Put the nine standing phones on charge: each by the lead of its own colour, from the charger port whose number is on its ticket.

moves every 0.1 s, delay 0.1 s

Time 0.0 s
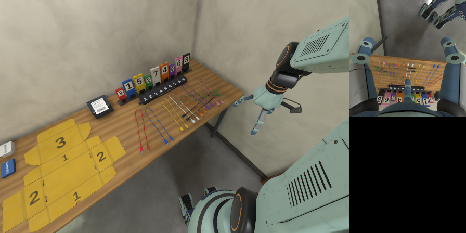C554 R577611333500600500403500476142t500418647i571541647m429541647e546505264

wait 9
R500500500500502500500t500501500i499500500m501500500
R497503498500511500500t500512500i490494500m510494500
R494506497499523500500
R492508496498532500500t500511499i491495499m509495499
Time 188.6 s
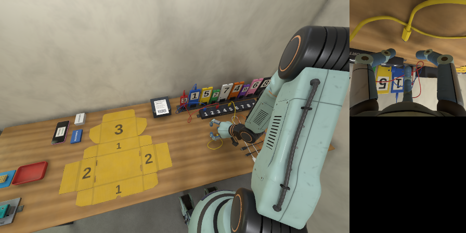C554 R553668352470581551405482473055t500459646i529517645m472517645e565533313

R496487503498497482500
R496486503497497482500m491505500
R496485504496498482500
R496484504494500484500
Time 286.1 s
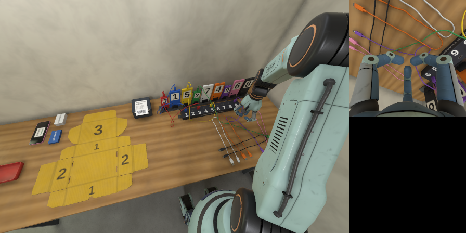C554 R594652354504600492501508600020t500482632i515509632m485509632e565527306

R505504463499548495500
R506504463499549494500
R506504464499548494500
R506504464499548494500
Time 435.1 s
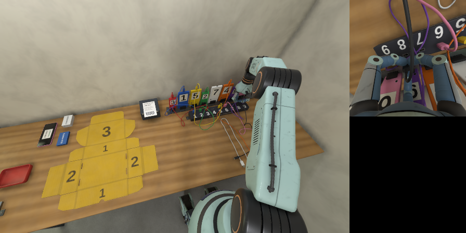C554 R601665401499599490419505558005t500491632i508502631m489508633e574570332

R501503499
Rt500506496m511492492
hold
hold
R500500500500501500500
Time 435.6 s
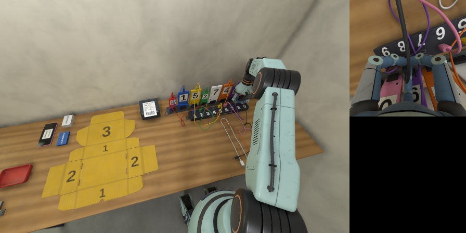C554 R601665401499599490419505558004t500491632i508502631m489508633e574570332

hold
R500500500500500500500
hold
hold
R499502498502505500500
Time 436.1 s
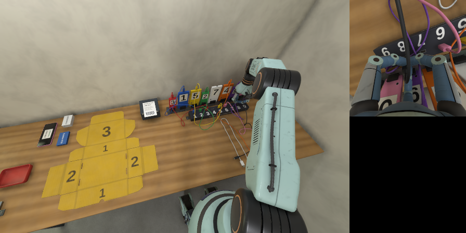C554 R601665401499599490419505558004t500491632i508502631m489508633e574570332

R499506496504511500500
R500508496504512500500
R501508499503509500500
R500507500502505500500
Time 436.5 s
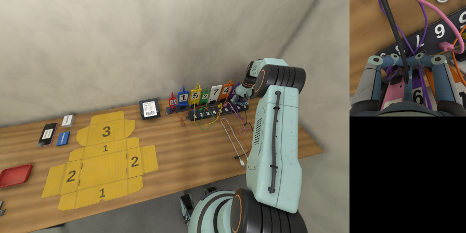C554 R601668400498600495429502570004t500491632i508502631m489508633e574567331

R500507500
R500507500
R501508500t500508495i490497494m512491491
R501507501501500499500t500509494i489497493m514490490
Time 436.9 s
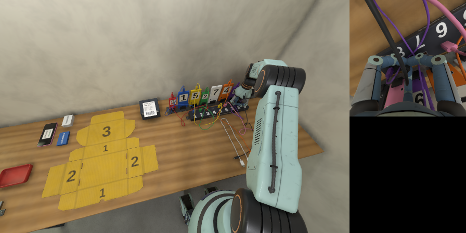C554 R601670400498600497430501571004t500491632i508502630m490508632e575567331

R502506501t500510493i488496491m515489488
hold
R502505500
Ri487495491
R501503500t500515488i480492483m521485480
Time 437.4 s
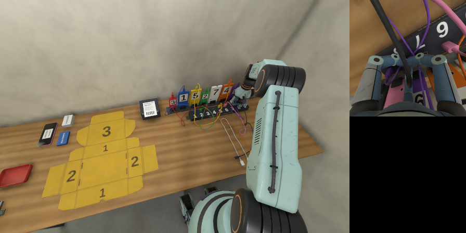C554 R601671400499600497430501571003t500492631i508502630m490508632e575567331

R500501500t500518485i477490478m524483475
R500500500t500514488i481492483m521485480
Rt500502496i493499494m509492492
R500499500t500491501i506507501m495500499
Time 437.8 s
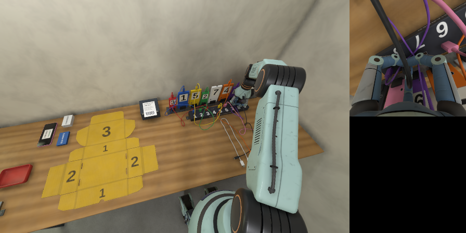C554 R601670400499600497430501571003t500492631i508501630m490508632e574567331

Rt500488502i510509503m492502501
Rt500488502i511510504m491503501
Rt500491502i510508504m493503502
Ri507505502m498501501
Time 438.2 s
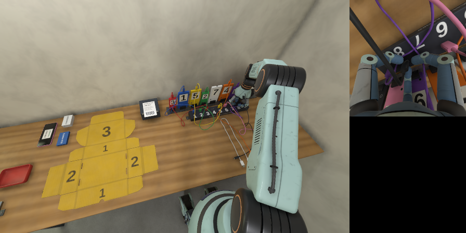C554 R601670400499600497430501571025t500479633i517511632m482510632e574567331

Ri505503502
Rt500499500
Ri503501501
Rt500506498i495496497m505497497
R500500500500499500500t500511495i488492492m511494493
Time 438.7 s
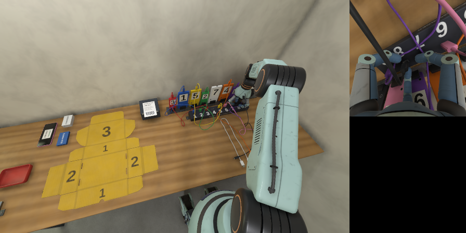C554 R601670400499600497430501571030t500476633i521514634m482510633e574567331

R501499500500493500500t500515492i481488487m517491488
R502499501501484500500t500513493m514492489
R503499501502476500500t500506498i494496498m507494496
R503497501502473500500t500503500i501501504m500496501
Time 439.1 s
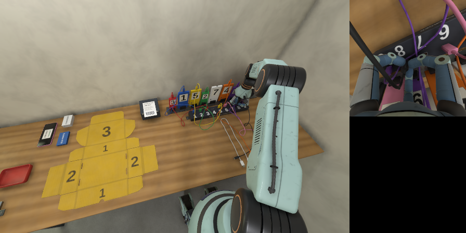C554 R601670400499600498416500555005t500486629i508504625m494508626e574566331

R503494501502475499500t500500502i505504506m495498504
R502491501501481499500t500499502i507504506m493499504
R501492500501489500500m495499503
Rt500500501i503501502
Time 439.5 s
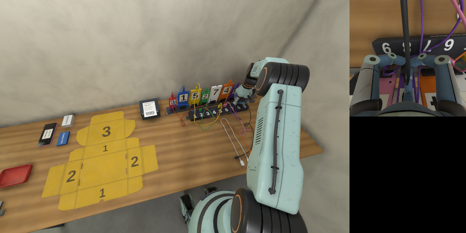C554 R602667401500600500404500530012t500485632i513507631m489507631e574563330

R500500500500499500500
R500500500t500501500
hold
hold
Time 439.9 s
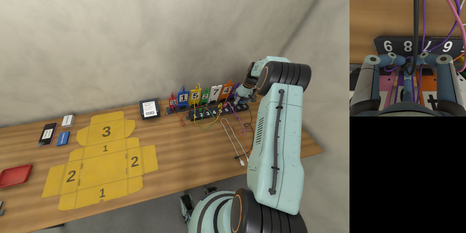C554 R602667400500600500404500528013t500486632i514508632m488507632e574563330

hold
hold
Ri499500500m501499500
Rt500502499i498499499m503498499
